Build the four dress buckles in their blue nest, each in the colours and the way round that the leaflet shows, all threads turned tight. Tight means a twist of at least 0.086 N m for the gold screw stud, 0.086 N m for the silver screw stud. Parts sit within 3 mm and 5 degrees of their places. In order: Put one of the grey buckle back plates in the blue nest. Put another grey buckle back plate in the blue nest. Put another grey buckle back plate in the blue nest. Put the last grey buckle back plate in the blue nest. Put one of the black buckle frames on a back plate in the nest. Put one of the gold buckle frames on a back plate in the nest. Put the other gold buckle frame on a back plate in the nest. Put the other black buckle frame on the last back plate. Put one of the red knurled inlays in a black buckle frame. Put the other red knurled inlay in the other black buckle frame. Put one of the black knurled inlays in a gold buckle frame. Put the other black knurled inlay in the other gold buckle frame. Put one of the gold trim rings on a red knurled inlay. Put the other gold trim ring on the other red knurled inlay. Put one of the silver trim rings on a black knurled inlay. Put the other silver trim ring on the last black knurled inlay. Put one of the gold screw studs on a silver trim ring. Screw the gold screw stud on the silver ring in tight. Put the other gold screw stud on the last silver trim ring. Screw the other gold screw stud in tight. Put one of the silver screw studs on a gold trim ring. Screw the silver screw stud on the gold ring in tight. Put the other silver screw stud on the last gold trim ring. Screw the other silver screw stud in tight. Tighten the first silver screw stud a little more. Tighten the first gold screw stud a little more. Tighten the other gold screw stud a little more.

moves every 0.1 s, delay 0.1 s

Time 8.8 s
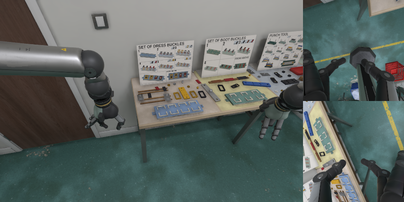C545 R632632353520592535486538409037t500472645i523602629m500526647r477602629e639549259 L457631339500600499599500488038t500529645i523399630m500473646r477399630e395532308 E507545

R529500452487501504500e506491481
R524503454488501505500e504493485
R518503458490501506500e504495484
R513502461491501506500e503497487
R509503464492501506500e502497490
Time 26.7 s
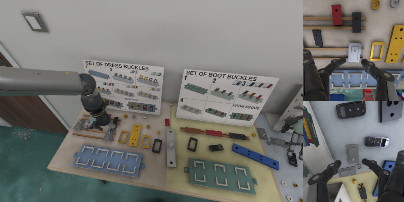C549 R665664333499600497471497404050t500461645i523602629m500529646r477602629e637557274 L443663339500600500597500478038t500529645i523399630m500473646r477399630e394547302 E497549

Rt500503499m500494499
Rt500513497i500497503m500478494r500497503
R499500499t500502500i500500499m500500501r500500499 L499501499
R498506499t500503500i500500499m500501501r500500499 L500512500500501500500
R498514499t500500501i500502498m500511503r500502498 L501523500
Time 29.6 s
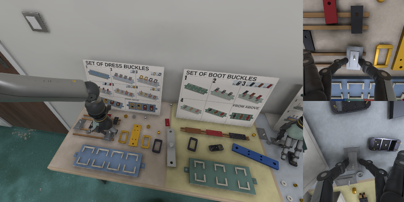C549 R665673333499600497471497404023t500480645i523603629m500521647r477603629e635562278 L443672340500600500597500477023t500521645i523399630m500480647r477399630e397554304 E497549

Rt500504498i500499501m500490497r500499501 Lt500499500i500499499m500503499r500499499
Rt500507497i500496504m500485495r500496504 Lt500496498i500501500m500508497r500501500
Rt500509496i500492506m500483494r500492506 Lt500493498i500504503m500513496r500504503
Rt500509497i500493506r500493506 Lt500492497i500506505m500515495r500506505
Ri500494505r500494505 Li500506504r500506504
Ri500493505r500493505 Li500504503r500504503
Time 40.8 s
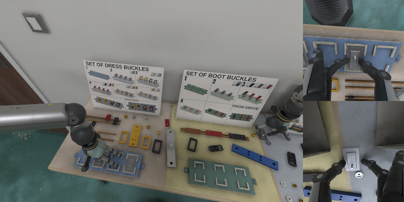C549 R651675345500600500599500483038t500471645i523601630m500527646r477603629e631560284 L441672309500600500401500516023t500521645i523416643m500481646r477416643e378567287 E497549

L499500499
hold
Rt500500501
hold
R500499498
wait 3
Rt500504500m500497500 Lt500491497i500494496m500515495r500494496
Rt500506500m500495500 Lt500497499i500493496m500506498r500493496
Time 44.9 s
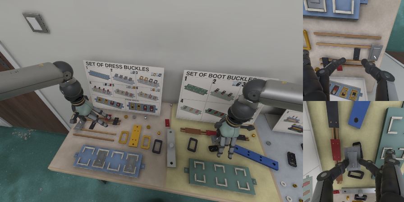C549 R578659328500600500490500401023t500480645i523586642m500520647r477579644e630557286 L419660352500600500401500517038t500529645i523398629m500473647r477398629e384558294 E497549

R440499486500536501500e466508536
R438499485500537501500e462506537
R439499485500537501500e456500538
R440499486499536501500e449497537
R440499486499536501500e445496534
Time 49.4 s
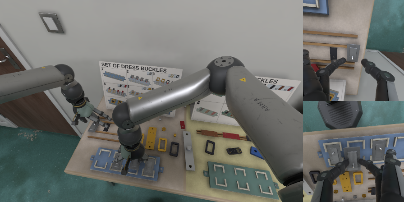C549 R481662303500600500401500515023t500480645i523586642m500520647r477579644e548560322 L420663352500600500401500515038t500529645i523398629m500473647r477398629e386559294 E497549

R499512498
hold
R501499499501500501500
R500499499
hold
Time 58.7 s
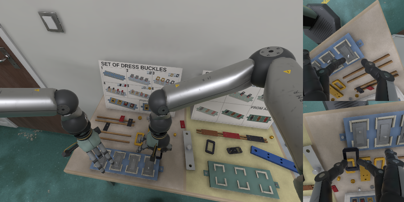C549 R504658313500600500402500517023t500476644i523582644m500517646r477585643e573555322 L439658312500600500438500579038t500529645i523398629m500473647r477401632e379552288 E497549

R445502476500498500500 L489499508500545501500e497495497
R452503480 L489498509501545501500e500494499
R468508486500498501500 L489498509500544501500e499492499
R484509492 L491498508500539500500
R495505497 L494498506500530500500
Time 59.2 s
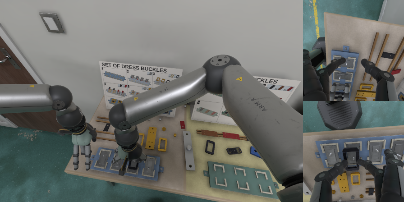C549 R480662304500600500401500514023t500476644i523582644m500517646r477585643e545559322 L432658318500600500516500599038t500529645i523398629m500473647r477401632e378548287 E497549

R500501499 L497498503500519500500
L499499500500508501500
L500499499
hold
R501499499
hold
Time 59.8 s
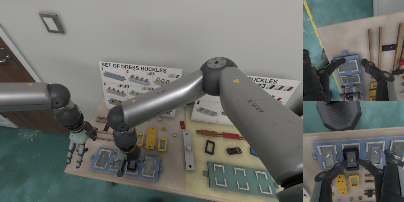C549 R479663303499600500401499514023t500476644i523582644m500517646r477585643e543561321 L430658319500600499538501592038t500529645i523398629m500473647r477401632e377547286 E497549

hold
R502499499
hold
R502499499
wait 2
R500507500
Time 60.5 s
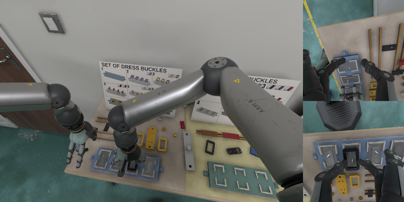C549 R479663303499600500401499514023t500476644i523582644m500517646r477585643e544561321 L430658319500600499538501592038t500529645i523398629m500473647r477401632e377547286 E497549

R500514501
R500514501
R501510500501501500500
R501505499
R501501499
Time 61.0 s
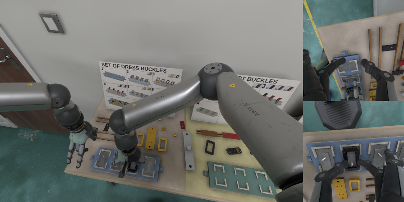C549 R479669304500600500401500515023t500476644i523582644m500517646r477585643e543564320 L430658319500600499538501592038t500529645i523398629m500473647r477401632e377547286 E497549

R501499499500500500500
hold
Ri500500499r500501499
R501498499t500506498i500506497m500491496r500505496
Rt500500499i500515490m500502499r500513491
R501497499t500495500i500517488m500509500r500515489
R501496499i500511491m500510501r500512491 L503499500500501500500
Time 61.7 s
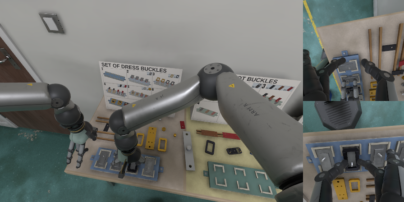C549 R479669304500600500401500515023t500476644i523589640m500517646r477589639e543564320 L430658319500600499538501592038t500529645i523398629m500473647r477401632e377547286 E497549

R502488500500499500500t500495501i500510492r500508494 L512500502500508500500
R507479500500498500500i500507494 L524500505500516500500
R524478501500492500500i500506495 L538499510501525500500
R541482504500486500500i500504497 L549499514501533500500e539495533
R553489505500482500500 L556500515500537501500
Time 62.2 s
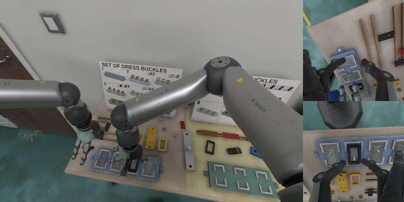C549 R483661304500600500400500509038t500472645i523600631m500527647r477602630e548559322 L440659322500600500558500581038t500529645i523398629m500473647r477401632e385547293 E497549

R557495505500480500500r500502498 L557500515500538501500
R558498505500479500500 L557500514500538500500
R557499505500479500500i500502498e554489493 L555500514500538500500
R555499505500480499500 L553501513500537500500
R551499504500481499500 L548503512500534500500
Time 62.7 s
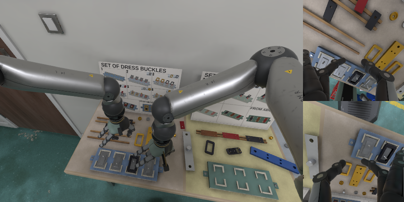C549 R512659308499600500404499472038t500471645i523601631m500527647r477601631e576553321 L469659330499600499597501524038t500529645i523398629m500473647r477401632e411545310 E497549

R539499503500485500500 L533508508501523500500
R526499502500490500500 L518512504501512499500
R512499501 L505509501500505499500
hold
L498500499
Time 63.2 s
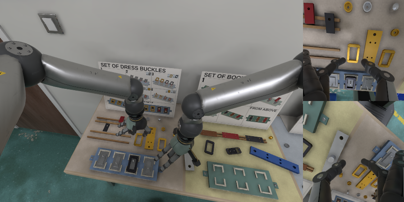C549 R530658310499600499413499451038t500471645i523601631m500527647r477601631e594550315 L484664335500600499599500486038t500529645i523398629m500473647r477401632e426548314 E497549

hold
hold
hold
L499499499
L498499499
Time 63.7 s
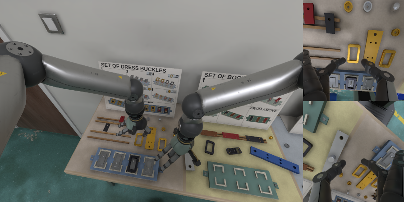C549 R530658310499600499413499451038t500471645i523601631m500527647r477601631e594550315 L484664335500600499599500486038t500529645i523398629m500473647r477401632e427548314 E497549

hold
hold
hold
L499512497
L499523496500501500500
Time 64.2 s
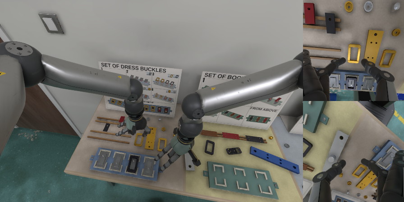C549 R530658310499600500413499451038t500471645i523601631m500527647r477601631e594550315 L484664335500600500599500486038t500529645i523398629m500473647r477401632e426548314 E497549

L499524497
L499517499501501500500
L499508499
R499499499
hold
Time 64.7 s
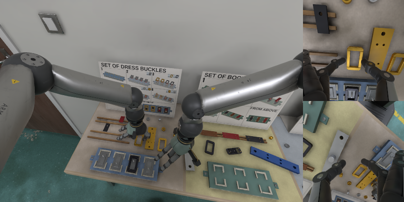C549 R530658310499600499413499451038t500471645i523601631m500527647r477601631e594550315 L483674334500600500599500485038t500529645i523398629m500473647r477401632e428554315 E497549

hold
Lt500498500m500502500r500497497
Lt500495500m500505500
hold
Lt500495500m500505500
Lt500495500m500505500r500496496
Lt500495500m500505500
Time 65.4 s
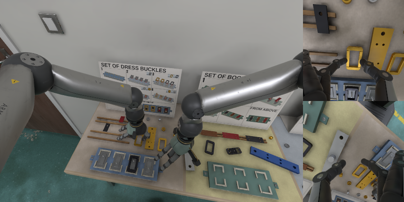C549 R530658310499600499413499451038t500471645i523601631m500527647r477601631e594550316 L483673334500600500599500485029t500524645i523398629m500477646r477402633e428554315 E497549

Lt500495500m500505500
Lt500495500m500501500
Lt500499499m500503499
Lt500495498i500503502m500509497r500497498
Lt500491496i500506505m500516494r500501501
Lt500489496i500506505m500517493r500504503
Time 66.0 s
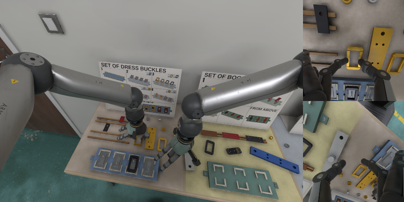C549 R530658310499600499413499451038t500471645i523601631m500527647r477601631e594550316 L483673334500600500599500485023t500521645i523398630m500480647r477402633e428554315 E497549

Li500506505r500507506
Li500506505r500507505
Li500507505r500506504
L500498499i500507504
L500495499i500507504e502496501
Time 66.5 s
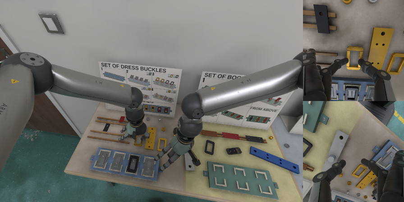C549 R530658310499600499413499451038t500471645i523601631m500527647r477601631e594550316 L483673334500600500599500485023t500521645i523407637m500480647r477411640e428554315 E497549

L500485499i500507504r500497498e499489500
R499500500 L498475498i500507504e495482499
R494500505500506500500 L487468491i500507504r500496498
R487500512500514500500 L474467483
R479501521500523500500e479502508 L460480475
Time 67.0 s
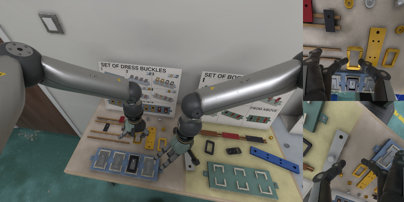C549 R529659311499600499411499454038t500471645i523601631m500527647r477601631e593550316 L481664332500600500599500485023t500521645i523418643m500480647r477414642e424547314 E497549

R472501528500529500500 L452493471
R470503531500532500500 L449500467499499500500i500501500r500501500e446505479
R473505528500530500500 L450501468e446510475
R482509519500521500500 L451502468i500501500r500502501e445512470
R492512509501511500500 L456502471r500505502e452512469
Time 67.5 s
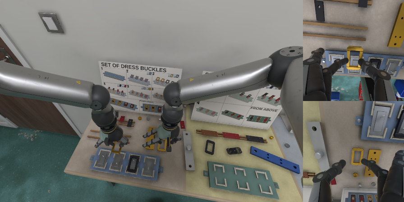C549 R516660325500600500400500504038t500471645i523601631m500527647r477601631e581553320 L457659317500600500599500486023t500521645i523422645m500480647r477413641e398543303 E497549

R498509502 L468508477e467514476
L482511487r500505502e485510488
L493508495r500505502
hold
hold
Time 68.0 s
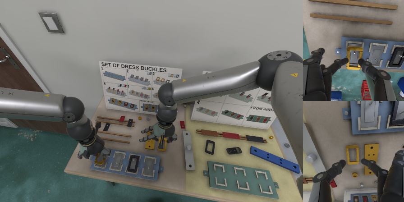C549 R514663328500600500401500514038t500471645i523601631m500527647r477601631e579556321 L443662308500600500599500486023t500521645i523422645m500480647r477419644e383548293 E497549

hold
L500499498
hold
R501506500 L500503499
R501517501 L501511500500501500500
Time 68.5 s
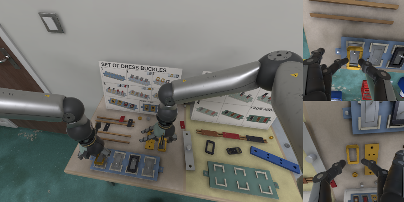C549 R514663328500600500401500514038t500471645i523601631m500527647r477601631e578556321 L442662308500600500599500486023t500521645i523422645m500480647r477422644e383548293 E497549

R501522500 L501515500e500516501
R500519500e497507500 L500513499501501500500e498518498
R500511499500500500500e496507500 L500508498e498513498
hold
R501500498 L500499499
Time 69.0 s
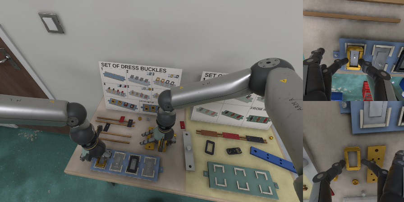C549 R514673329500600500401500514038t500471645i523601631m500527647r477601631e576561321 L443669307500600500599500484023t500521645i523422645m500480647r477422644e383555292 E497549

hold
hold
Rt500504500i500502498m500496500r500502498 Lt500491497i500498499m500515495r500498500
Rt500505500m500494500 Lt500498498i500488494m500506497r500490495
Rt500505500 Lt500505500i500483490m500496500r500483490
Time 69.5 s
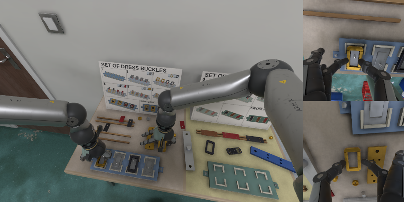C549 R514673328500600500401500514035t500473645i523601631m500525647r477601631e576562321 L442669308500600500599500484023t500521645i523421645m500480647r477420644e383556292 E497549

Rt500501500i500502498m500494500 Lt500508500i500480487m500493500
Rt500504499i500501499m500493498r500501499 Li500487491m500491501r500487491
Rt500508498i500499501m500488496r500499501 Li500491493m500495500r500490492
Rt500509498i500497503m500488496r500496503 Lt500502500m500498500
Rt500508498i500495504m500489496r500495504
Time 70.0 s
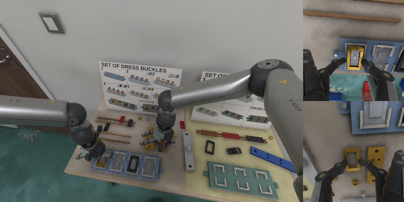C549 R514673329500600500401500514023t500478644i523599632m500519646r477599632e577562321 L442669308500600500599500484037t500528645i523399630m500473646r477400631e383555292 E497549

Ri500494504m500488496r500494504
Rt500509497i500495504m500486495r500493505
R501499499i500493505r500493505
R501497499i500493504r500493504
R500489500i500496503r500493504 L501493499
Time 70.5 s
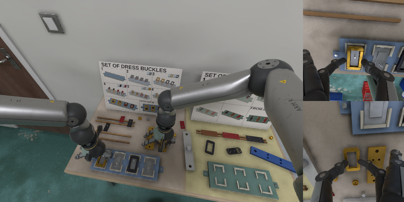C549 R514673328500600500401500514023t500478644i523592638m500519646r477591638e576562321 L442669308500600500599500484037t500528645i523398630m500473646r477398629e383555292 E497549

R499477499i500496502 L500482500
R489470494i500496502r500494503 L492476509500498500500
R471469487i500498501 L480477523500494500500
R453478480i500497502r500495502e458492507 L470483534499491500500
R443490476i500496502r500496502e446498505 L463491541499490500500e493493492
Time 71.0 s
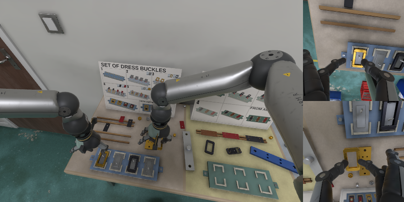C549 R505660325499600500401499514023t500478644i523585642m500519646r477581644e573556322 L436660315500600500599500490037t500528645i523398629m500473646r477398629e379550289 E497549

R440498474i500497501e442506501 L462497543500490500500e498495497
R439500474e439508497 L463498544501490500500
R441501473i500498500e440509492 L464498542500490501500
R442500474i500497501e443508488 L465496541500490501500
R452503478500500501500e452508487 L471497534501492500500
